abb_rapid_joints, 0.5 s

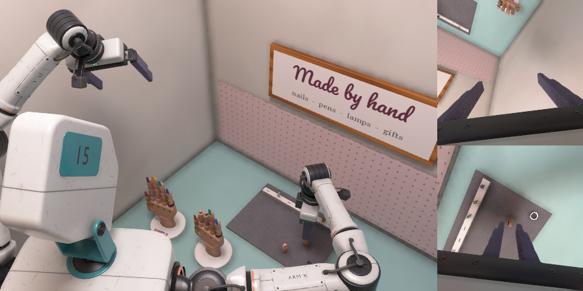R joints 112 84 -114 99 -88 88 119, 394 -494 884, 0 0 -100, -97 25 0, 28. L joints 151 2 -101 47 -60 97 -128, 495 15 1379, 56 -10 -82, -5 99 -15, 128. Torso joints 319. Base. Camera -338 -342 1930, 73 11 -68, 9 -99 -6
T_ROB_R: MoveAbsJ [112.0,84.2,-113.9,99.0,-88.3,87.7,118.8], vmax, fine, tool0;
T_ROB_R: g_MoveTo 27.6;
T_ROB_L: MoveAbsJ [150.8,2.0,-101.1,46.6,-60.1,97.1,-127.7], vmax, fine, tool0;
T_ROB_L: g_MoveTo 128.0;
Set_torso [319.1];
Set_base [0.0,0.0,0.0];

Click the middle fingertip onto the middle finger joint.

T_ROB_R: MoveAbsJ [109.6,83.4,-119.6,98.4,-89.4,79.7,118.9], vmax, fine, tool0;
T_ROB_L: MoveAbsJ [150.7,2.1,-101.1,46.9,-60.1,97.0,-127.6], vmax, fine, tool0;
Set_base [-0.2,0.1,0.0];
